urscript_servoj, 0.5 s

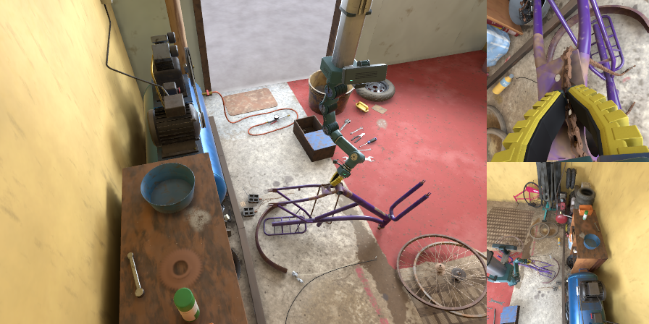R joints -18 -12 22 78 -40 -91 -50, 359 -86 538, 17 -62 -76, -90 22 -38, 2. Torso joints 64. Base. Camera 1461 -891 2196, -65 13 -75, 22 97 -3
servoj([-0.3219, -0.2036, 0.3894, 1.3547, -0.6992, -1.5863, -0.8803])
rq_move(251)
set_torso([0.064])
set_base([0.000, 0.000, 0.0000])

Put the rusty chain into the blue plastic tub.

servoj([-0.3221, -0.2028, 0.3921, 1.3628, -0.6998, -1.5942, -0.8867])
rq_move(250)
set_torso([0.101])
